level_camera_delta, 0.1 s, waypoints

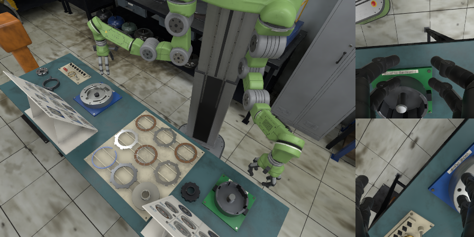R -402 807 1045, 0 100 0, 2 0 -100, 126, tips 18 -74 147, 18 74 147, -18 74 147, -18 -74 147. L 397 810 341, 0 100 0, 70 0 -71, 43, tips 18 30 146, 18 -29 147, -18 -29 147, -18 29 147. Base. Camera 917, 4 78 62, 100 -5 0

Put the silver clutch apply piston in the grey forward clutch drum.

R501499501500500500500i500500500m500500500r500500500 L501500501500501500501t500501500i500500500m500500500r500500500 B556448528
